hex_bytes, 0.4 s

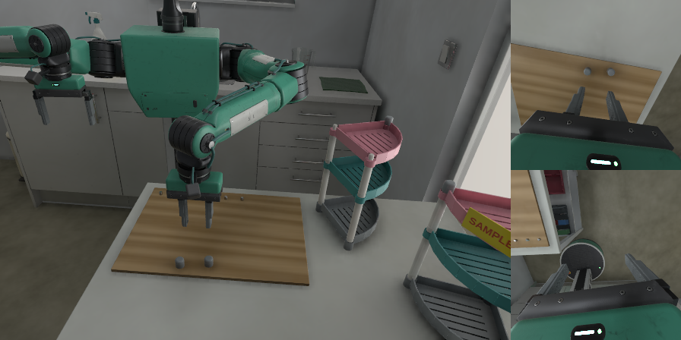R -495 396 882, 0 100 0, -100 0 -9, 110. L -105 502 600, 0 100 0, -100 0 5, 42. Base. Camera 631, 3 52 86, 100 -5 0

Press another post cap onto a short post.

8008058018008008000009209E2B058008008009E0800800800
